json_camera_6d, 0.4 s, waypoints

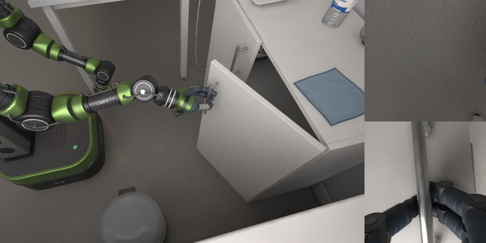R 104 -87 764, 83 -18 53, -45 -78 43, 0, tips 0 0 142, 12 1 145, -12 2 144. L -372 -113 1208, 21 43 88, -95 31 7, 126, tips 0 75 145, 12 -74 147, -12 -74 147. Camera 1304, 1 -49 -87
{"right": {"position": [0.104, -0.087, 0.764], "rotation": [-0.342, 0.597, 0.726, -0.448, -0.783, 0.432], "gripper": 0.000, "thumb": [0.000, 0.000, 0.142], "index": [0.012, 0.001, 0.145], "middle": [-0.012, 0.002, 0.144]}, "left": {"position": [-0.372, -0.113, 1.208], "rotation": [0.241, 0.847, -0.473, -0.948, 0.311, 0.073], "gripper": 0.126, "thumb": [0.000, 0.075, 0.145], "index": [0.012, -0.074, 0.147], "middle": [-0.012, -0.074, 0.147]}}

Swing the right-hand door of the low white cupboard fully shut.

{"right": {"position": [0.187, -0.143, 0.796], "rotation": [-0.347, 0.587, 0.731, -0.420, -0.795, 0.439], "gripper": 0.000, "thumb": [0.000, 0.019, 0.130], "index": [0.012, -0.014, 0.136], "middle": [-0.012, -0.013, 0.136]}, "left": {"position": [-0.372, -0.113, 1.208], "rotation": [0.241, 0.847, -0.474, -0.948, 0.311, 0.073], "gripper": 0.126, "thumb": [0.000, 0.075, 0.145], "index": [0.012, -0.074, 0.147], "middle": [-0.012, -0.074, 0.147]}}
